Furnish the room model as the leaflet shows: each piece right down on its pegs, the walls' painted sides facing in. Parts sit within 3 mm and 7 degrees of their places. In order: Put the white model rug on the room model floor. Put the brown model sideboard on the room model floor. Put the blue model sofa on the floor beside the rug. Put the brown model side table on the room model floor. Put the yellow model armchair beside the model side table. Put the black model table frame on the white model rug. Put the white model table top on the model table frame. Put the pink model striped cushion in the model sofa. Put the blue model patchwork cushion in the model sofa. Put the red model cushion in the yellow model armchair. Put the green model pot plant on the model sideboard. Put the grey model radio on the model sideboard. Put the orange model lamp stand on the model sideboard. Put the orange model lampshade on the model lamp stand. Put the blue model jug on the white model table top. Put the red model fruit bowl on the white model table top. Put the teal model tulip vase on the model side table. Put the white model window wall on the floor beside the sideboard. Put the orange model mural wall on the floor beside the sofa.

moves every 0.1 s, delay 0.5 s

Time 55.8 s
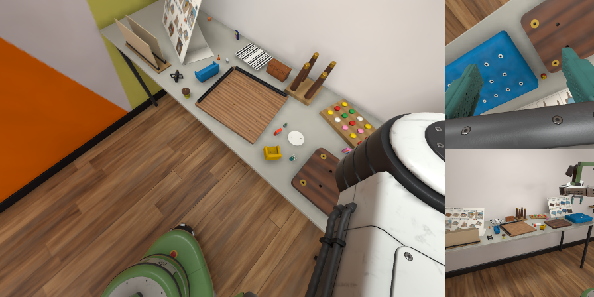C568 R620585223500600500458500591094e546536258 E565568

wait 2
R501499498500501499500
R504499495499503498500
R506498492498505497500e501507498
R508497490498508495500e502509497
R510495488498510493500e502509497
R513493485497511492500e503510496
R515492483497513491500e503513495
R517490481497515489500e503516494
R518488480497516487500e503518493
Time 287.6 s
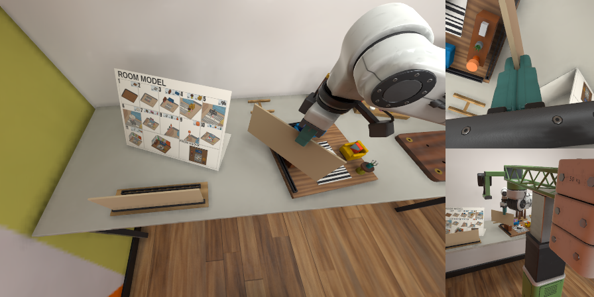C557 R554584310498600502428500431004e626537262 E497557

R504518505501515500500
R504513502501512500500
R504508501500508500500
R502503500
R501501500500501500500
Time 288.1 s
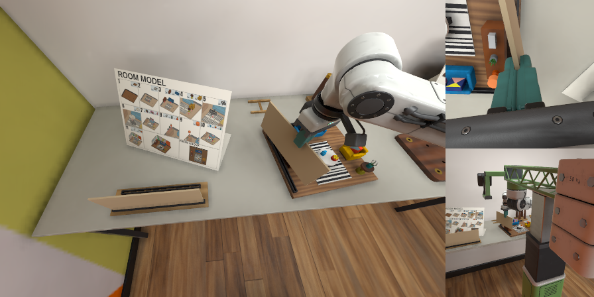C557 R557594315498600503408500461004e625545260 E497557

hold
R500499500
hold
hold
hold
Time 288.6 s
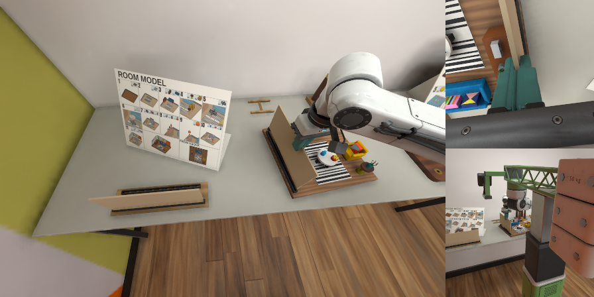C557 R559600316499600504402500479004e625549259 E497557

R500502500501500500500
R499505500
R499507500
R499507500
R500507500
R500507499
R501506497
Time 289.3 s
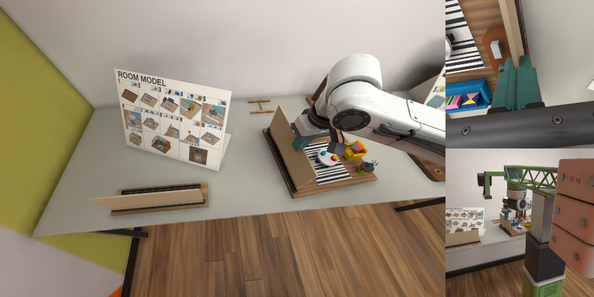C557 R559601316499600505402500479004e625549258 E497557

R501503496
R500501497
R500502499499500499500
R499503501497500499500
R498504502496500499500
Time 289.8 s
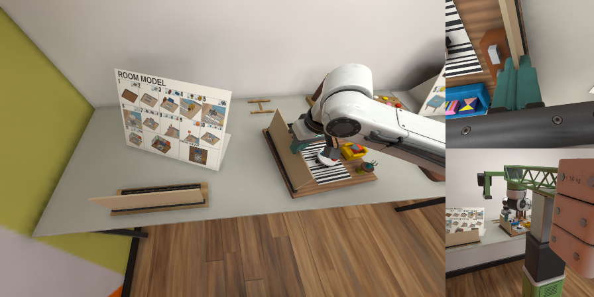C557 R559605316499600505402500479004e624552258 E497557

R497503502497500498500
R498503502498500498500
R498502502
R499502501
hold
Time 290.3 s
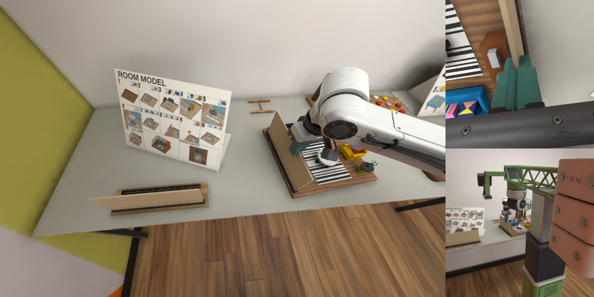C557 R558607316500600503402501479004e624553258 E497557

R500501500
hold
hold
R500501500501500500522
hold
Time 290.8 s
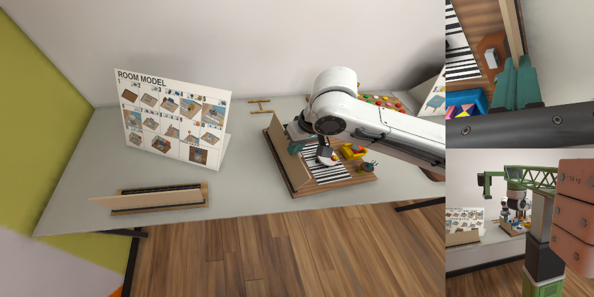C557 R558608317502600500402502479004e622552261 E497557

hold
hold
hold
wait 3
R500496499
R500490499
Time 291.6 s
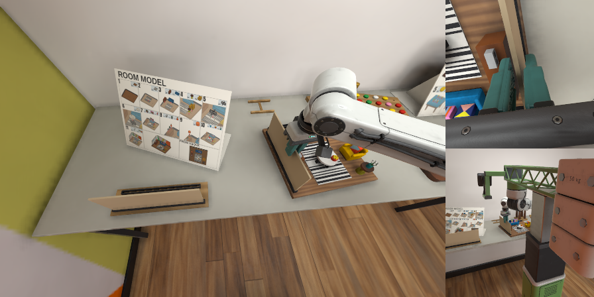C557 R558609317503600501402503479020e622553261 E497557

R500484500e502488503
R500482500
R500485500
R500491500
R500496500
hold
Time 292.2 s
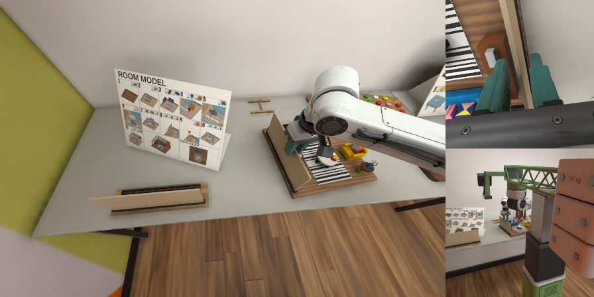C557 R558607317502600501402502479026e622552261 E497557

hold
hold
R494496497500497500506
R486491494500493501500
R475488491500488500500
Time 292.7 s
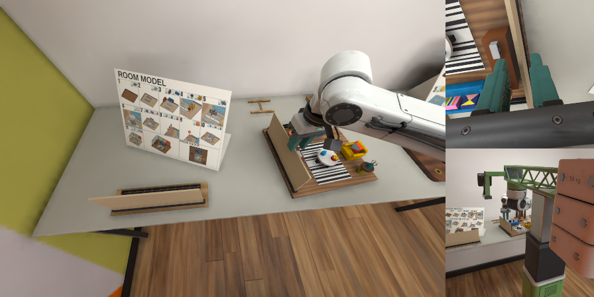C557 R558601317502600501402502479026e623548262 E497557

R465488488499484500500
R458491485499482500500
R455493485500482500500e478494525
R453494485500482500500e474494527
R453496485500482501500e470495527
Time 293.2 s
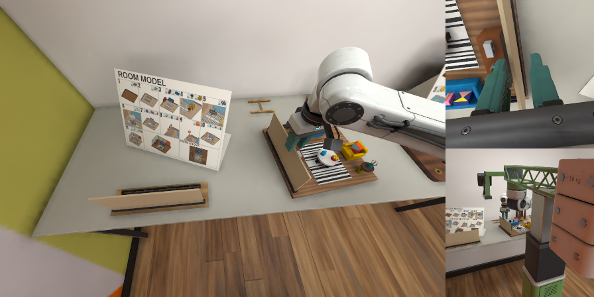C557 R554598315502600501404502473028e622547263 E497557

R453498484500482501500
R453499484499482501500
R453500484499481500500
R454500484500482500500
R454501484500482501500
